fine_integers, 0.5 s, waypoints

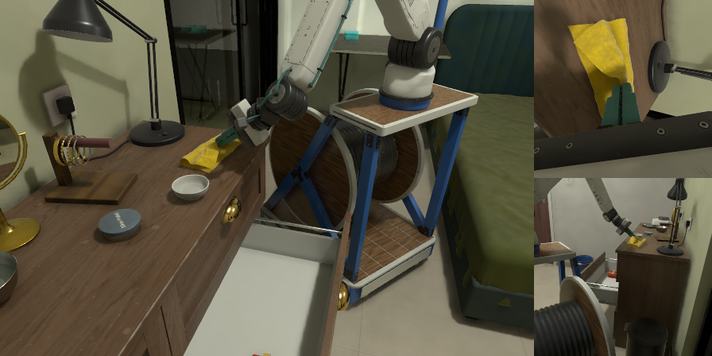R 191 -725 489, -65 -48 -59, -47 -35 81, 2. Camera 1008 -1122 912, -71 47 -52, 56 83 0
19094,-72516,48885,20103,-10122,-5215,200

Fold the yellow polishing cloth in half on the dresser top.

19093,-72575,48485,20167,-10187,-5104,33
